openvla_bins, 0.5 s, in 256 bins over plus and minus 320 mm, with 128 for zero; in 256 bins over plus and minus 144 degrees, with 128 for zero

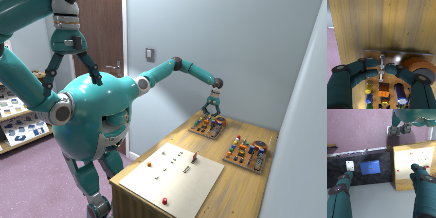R -249 -67 562, -5 92 40, 61 -29 74, 126, tips 0 -75 146, 12 74 147, -12 74 147. L 323 46 1393, -11 89 44, 83 32 -45, 12, tips 0 15 130, 12 -14 131, -12 -14 131. Base. Camera 624, 5 -92 -40

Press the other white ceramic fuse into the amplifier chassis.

128 128 128 128 128 128 255 128 128 128 128 128 128 128 128 128 126 128 122 124 128 128 25 128 128 128 128 128 128 128 128 128 128 128 128
